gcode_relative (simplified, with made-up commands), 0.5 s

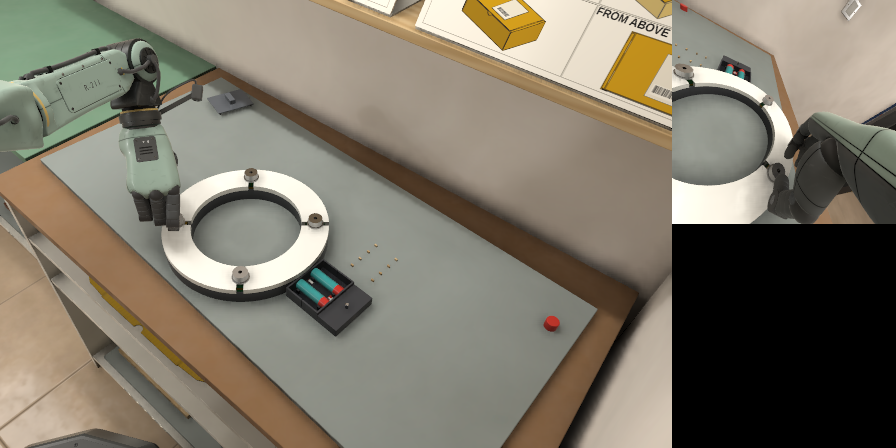R 478 92 827, 0 0 -100, -52 -85 0, 16, tips 22 32 129, 23 81 130, 8 53 89, -14 48 79. Base. Camera 168 -549 1510, 53 45 -72, 68 -73 5

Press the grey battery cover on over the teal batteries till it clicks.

G91 G1 X0.0 Y0.0 Z0.0 A0.0 B0.0 C0.0 S68.1
M100 (thumb) 0.5 -31.8 20.8
M100 (index) 0.8 36.9 20.2
M100 (middle) -2.3 30.7 53.4
